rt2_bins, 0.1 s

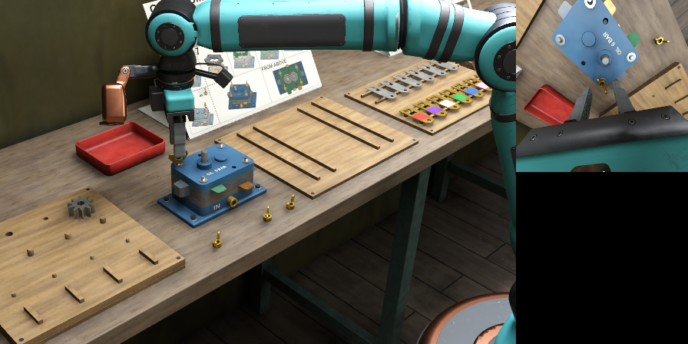R 779 -221 122, 0 0 -100, 0 100 0, 38. Camera 937 951 795, -22 -82 -53, -97 24 3

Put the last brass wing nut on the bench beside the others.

0 128 128 123 128 128 128 176
